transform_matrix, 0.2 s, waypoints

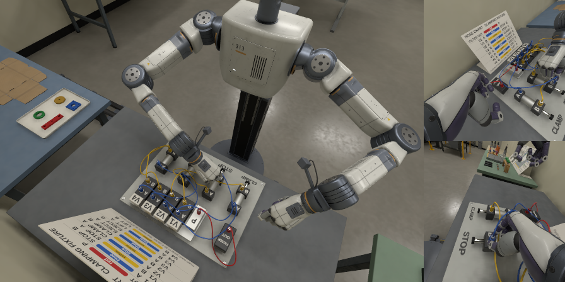R 436 47 70, -32 12 -94, 31 95 1, 0, tips 16 36 124, 16 58 125, 7 43 71, -10 40 63, -21 40 56. L 520 279 197, -15 -31 -94, -89 45 0, 17, tips 17 -25 106, 17 -69 108, 7 -44 74, -10 -40 66, -22 -39 59. Base. Camera 814 210 897, -51 -26 -82, -50 87 3
right matrix: -0.893 0.312 -0.323 0.436 0.290 0.950 0.116 0.047 0.343 0.010 -0.939 0.070; gripper: 0.000; thumb: 0.016 0.036 0.124; index: 0.016 0.058 0.125; middle: 0.007 0.043 0.071; ring: -0.010 0.040 0.063; little: -0.021 0.040 0.056
left matrix: -0.427 -0.891 -0.155 0.520 -0.836 0.455 -0.309 0.279 0.345 -0.003 -0.939 0.197; gripper: 0.017; thumb: 0.017 -0.025 0.106; index: 0.017 -0.069 0.108; middle: 0.007 -0.044 0.074; ring: -0.010 -0.040 0.066; little: -0.022 -0.039 0.059
base: 0.000 0.000 0.000

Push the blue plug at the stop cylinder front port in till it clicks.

right matrix: -0.893 0.312 -0.326 0.435 0.292 0.950 0.110 0.045 0.344 0.003 -0.939 0.056; thumb: 0.019 0.067 0.110; index: 0.022 0.030 0.110; middle: 0.007 0.043 0.069; ring: -0.010 0.040 0.061; little: -0.020 0.041 0.055
left matrix: -0.427 -0.891 -0.156 0.521 -0.835 0.455 -0.309 0.279 0.346 -0.002 -0.938 0.197; thumb: 0.017 -0.025 0.107; index: 0.017 -0.069 0.107; little: -0.021 -0.039 0.059
